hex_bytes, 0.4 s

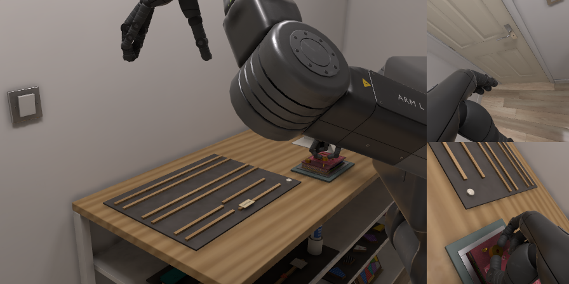R 383 589 1412, 2 100 -3, -99 2 16, 7, tips 18 31 106, 18 61 108, 7 45 63, -10 43 56, -22 42 51. L -70 115 715, 0 100 0, 100 0 -9, 96, tips 15 12 123, 21 -106 124, 4 -106 125, -13 -107 122, -28 -104 102. Base. Camera 646, 0 35 94, 100 0 0

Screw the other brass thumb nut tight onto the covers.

805815805800800800FFF800800800800800800800800800800800800800800800800800800800800800000800800800800800800800800800800800800800800800800800800
